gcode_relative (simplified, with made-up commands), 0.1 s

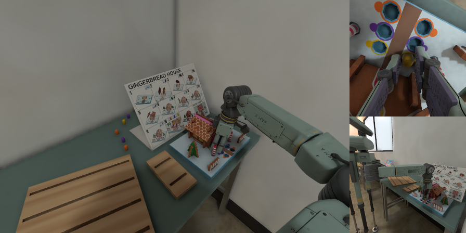R 678 -310 42, 7 10 -99, -81 59 0, 22. Base. Camera 242 -20 538, 80 -19 -57, -23 -97 0

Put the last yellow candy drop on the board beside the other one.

G91 G1 X-0.9 Y0.3 Z11.6 A0.0 B0.0 C0.0 S22.1
